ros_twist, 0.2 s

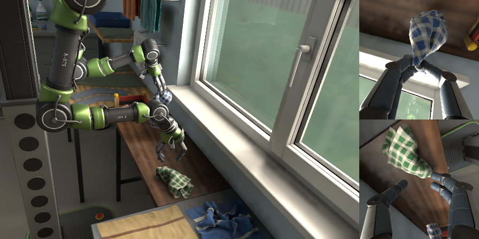R 388 -232 122, 3 8 -100, -94 34 0, 47, tips 0 -33 146, 12 32 147, -12 31 147. L 491 148 250, 36 -23 -90, 0 97 -24, 0, tips 0 7 145, 12 -4 148, -12 0 145. Base. Camera -38 -1076 822, 41 77 -48, 90 -42 10

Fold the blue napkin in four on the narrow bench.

right_twist: {linear: {x: 0.002, y: -0.001, z: -0.001}, angular: {x: 0.00, y: 0.00, z: 0.00}}
right_gripper: {position: 0.047}
right_thumb: {thumb_x: 0.000, thumb_y: 0.000, thumb_z: 0.000}
right_index: {index_x: 0.000, index_y: 0.000, index_z: 0.000}
right_middle: {middle_x: 0.000, middle_y: 0.000, middle_z: 0.000}
left_twist: {linear: {x: 0.074, y: -0.060, z: -0.037}, angular: {x: 0.00, y: 0.03, z: 0.00}}
left_gripper: {position: 0.000}
left_thumb: {thumb_x: 0.000, thumb_y: 0.000, thumb_z: 0.000}
left_index: {index_x: 0.000, index_y: 0.000, index_z: 0.000}
left_middle: {middle_x: 0.000, middle_y: 0.000, middle_z: 0.000}
cmd_vel: {linear: {x: 0.000, y: 0.000}, angular: {z: 0.00}}
